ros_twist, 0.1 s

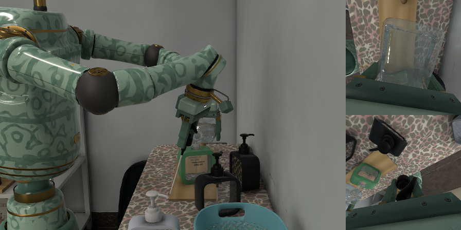R 495 -184 952, -28 13 -95, -37 -93 -2, 33. L 535 107 883, 3 11 -99, 98 -20 1, 95. Base. Camera 553 -1241 1260, -8 97 -22, 100 8 -3

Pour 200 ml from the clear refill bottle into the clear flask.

right_twist: {linear: {x: 0.000, y: 0.000, z: 0.000}, angular: {x: 0.00, y: 0.00, z: 0.00}}
right_gripper: {position: 0.024}
left_twist: {linear: {x: 0.006, y: 0.004, z: 0.000}, angular: {x: 0.02, y: -0.03, z: 0.00}}
left_gripper: {position: 0.084}
cmd_vel: {linear: {x: 0.000, y: 0.000}, angular: {z: 0.00}}
